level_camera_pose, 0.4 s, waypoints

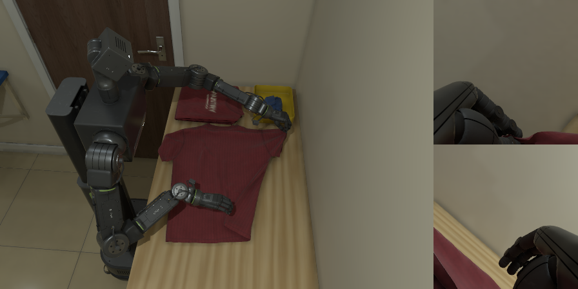R 41 1190 687, 57 82 -10, 81 -57 -13, 37, tips 13 15 104, 18 64 105, 4 64 105, -10 65 102, -23 66 92. L 329 1142 1070, 44 89 -12, -86 45 22, 0, tips 12 -31 105, 20 -39 105, 2 -43 107, -10 -38 102, -23 -40 92. Base. Camera 1265, 0 76 65, 100 -1 0
R510797422557582490581443487037t500500500i500500500m500500500r500500500l500500500 L582785518544589488414545522000t500500500i500500500m500500500r500500500l500500500 B500500500

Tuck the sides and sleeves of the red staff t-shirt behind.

R514806432556582488580443483037 Lt502481493i496508497m501507496
